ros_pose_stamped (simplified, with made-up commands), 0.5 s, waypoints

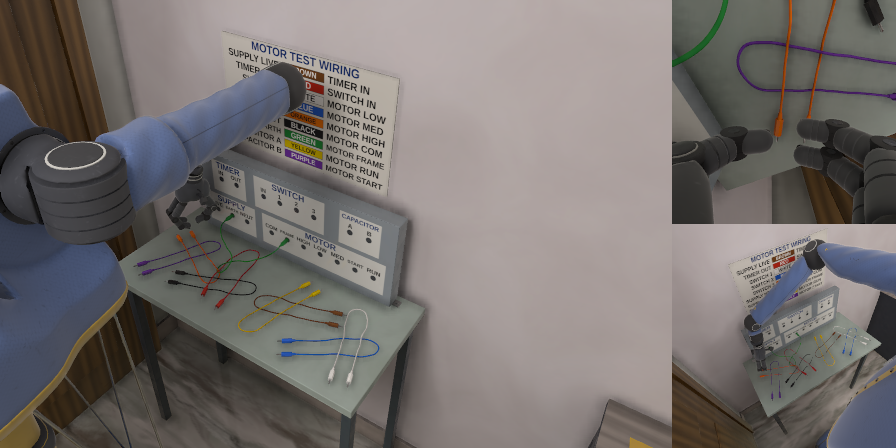R 721 121 67, -4 13 -99, -85 52 10, 22, tips 0 -23 158, 15 22 160, -15 21 160. Camera -416 -862 1178, 73 30 -61, 41 -91 3
pose: {position: {x: 0.7211, y: 0.1210, z: 0.0673}, orientation: {x: -0.487, y: 0.871, z: 0.066, w: 0.013}}
gripper: {position: 0.0220}
thumb: {thumb_x: 0.0000, thumb_y: -0.0229, thumb_z: 0.1583}
index: {index_x: 0.0152, index_y: 0.0218, index_z: 0.1599}
middle: {middle_x: -0.0152, middle_y: 0.0214, middle_z: 0.1599}

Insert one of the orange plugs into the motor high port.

pose: {position: {x: 0.7230, y: 0.1228, z: 0.0028}, orientation: {x: -0.461, y: 0.885, z: 0.066, w: 0.020}}
gripper: {position: 0.0223}
thumb: {thumb_x: 0.0000, thumb_y: -0.0231, thumb_z: 0.1583}
index: {index_x: 0.0152, index_y: 0.0219, index_z: 0.1598}
middle: {middle_x: -0.0152, middle_y: 0.0220, middle_z: 0.1598}
